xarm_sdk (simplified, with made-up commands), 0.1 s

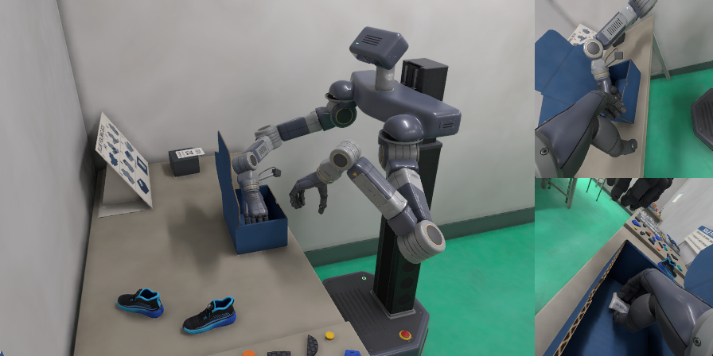R 494 112 3, 0 12 -99, 0 99 12, 27, tips 15 23 125, 22 64 127, 3 67 127, -14 65 123, -30 66 111. L 357 203 132, 0 0 -100, -57 82 0, 54, tips 15 -12 125, 21 -82 126, 4 -80 125, -12 -81 122, -27 -82 109. Base. Camera 777 1267 816, -23 -86 -46, -96 27 -2
right.set_servo_cartesian([493.8, 112.5, 2.8, 173.2, 0.1, -179.9])
right.set_gripper_position(242)
right.move_thumb(15.0, 23.0, 124.6)
right.move_index(21.6, 63.6, 127.0)
right.move_middle(3.3, 67.0, 127.0)
right.move_ring(-13.8, 65.2, 123.3)
right.move_little(-30.0, 65.5, 111.4)
left.set_servo_cartesian([357.0, 203.0, 132.3, -179.9, 0.1, -145.3])
left.set_gripper_position(474)
left.move_thumb(15.2, -12.5, 124.6)
left.move_index(21.2, -81.8, 125.6)
left.move_middle(3.6, -80.2, 125.2)
left.move_ring(-12.1, -81.4, 121.9)
left.move_little(-27.1, -81.9, 108.8)
base.move(0.0, 0.0, 0.0)

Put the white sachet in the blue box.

right.set_servo_cartesian([493.8, 110.4, 4.1, 173.2, 0.1, -179.9])
right.set_gripper_position(460)
right.move_thumb(15.0, 13.1, 123.9)
right.move_index(21.0, 79.8, 124.8)
right.move_middle(4.0, 79.7, 125.2)
right.move_ring(-13.5, 78.2, 122.3)
right.move_little(-28.5, 77.6, 110.0)
left.set_servo_cartesian([357.0, 203.0, 132.3, -179.9, 0.1, -145.2])
left.set_gripper_position(429)
left.move_thumb(15.2, -15.8, 124.6)
left.move_index(21.2, -79.0, 125.6)
left.move_middle(3.6, -80.2, 125.1)
left.move_ring(-12.1, -79.6, 121.9)
left.move_little(-27.2, -81.9, 108.8)
base.move(-0.2, 0.1, 0.0)
